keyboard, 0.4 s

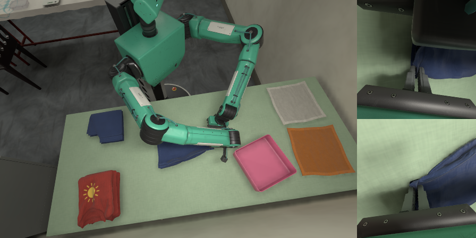R 139 930 236, -31 95 9, -95 -31 -6, 8. L 136 930 336, -32 94 -11, -95 -32 1, 8. Base. Camera 947, -6 91 40, 100 6 0

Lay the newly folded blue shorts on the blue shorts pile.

R> a9 r33 s1 e1 l2 x6 L> a9 r34 s1 l2 x6
